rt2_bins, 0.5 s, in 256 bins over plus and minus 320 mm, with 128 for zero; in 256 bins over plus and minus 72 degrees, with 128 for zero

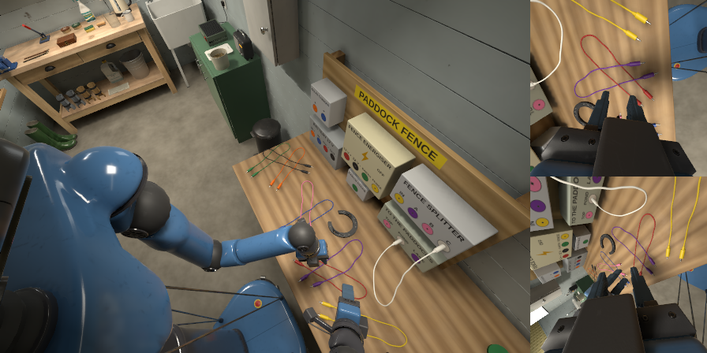R 414 -86 257, 46 50 -74, -48 -56 -67, 42. L 417 56 150, 18 -15 -97, -88 41 -22, 34. Base. Camera 277 -117 1024, 12 55 -83, 89 -42 -15

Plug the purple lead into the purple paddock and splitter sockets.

0 95 132 107 165 192 99 140 120 114 106 135 143 50 163 128 128 128
